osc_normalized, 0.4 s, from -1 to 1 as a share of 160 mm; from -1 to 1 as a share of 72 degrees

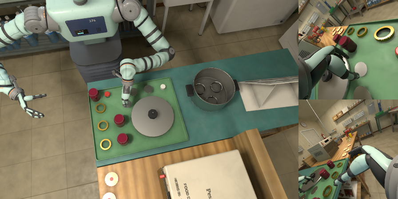R 461 -261 190, 14 95 -28, 99 -14 0, 81, tips 13 -10 103, 18 89 104, 3 90 105. L 457 127 66, 0 -1 -100, -97 26 -1, 36, tips 13 -6 105, 13 -73 106, 5 -36 63. Base. Camera 896 135 1085, -38 11 -92, 20 98 3

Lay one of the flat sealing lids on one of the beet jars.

[0.000, 0.000, 0.000, 0.000, 0.000, 0.000, -1.00, 0.000, 0.000, 0.000, 0.000, 0.000, 0.000, 0.000, 0.000, 0.000, -0.009, 0.001, -0.081, 0.002, -0.001, -0.005, 0.10, 0.000, 0.000, 0.000, 0.000, 0.000, 0.000, 0.000, 0.000, 0.000, 0.000, 0.000, 0.000]
